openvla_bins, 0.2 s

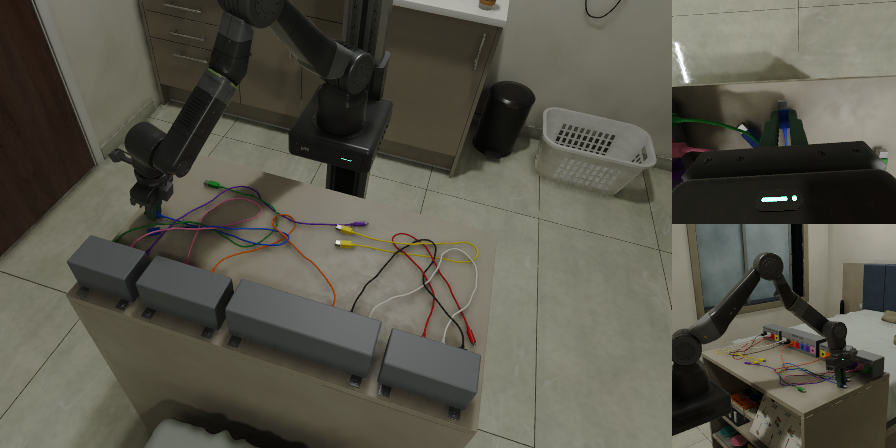R -447 -29 1169, -24 62 75, 26 -70 67, 14. Base. Camera 1739, 7 -67 -74

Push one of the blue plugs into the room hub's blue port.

129 121 120 128 125 126 0 128 128 128
